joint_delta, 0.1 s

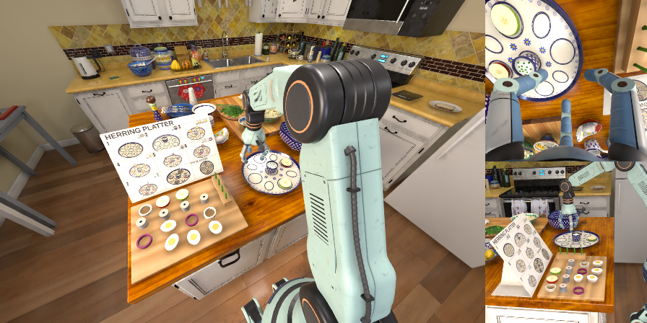R joints 13 21 90 1 62 -61, 496 -115 134, -1 -1 -100, 68 73 -1, 65, tips 0 -41 147, 35 20 147, -35 20 147. Torso joints 276. Base. Camera 45 172 616, 64 -33 -70, -47 -89 0

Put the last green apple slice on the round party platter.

R444497506499499496501t500500500i500500500m500500500 B500500500
